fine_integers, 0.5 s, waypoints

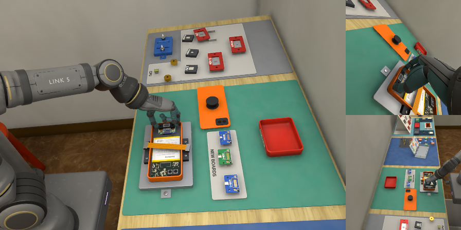R 379 217 33, 0 0 -100, 100 1 0, 25, tips 13 13 104, 13 66 105, 6 36 60. Camera 493 -332 611, -12 70 -70, 99 3 -14
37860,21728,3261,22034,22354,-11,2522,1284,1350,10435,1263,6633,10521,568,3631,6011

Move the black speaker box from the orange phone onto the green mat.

37848,21648,4344,22034,22354,-5,1039,1338,1694,10399,1314,6166,10474,568,3631,5881
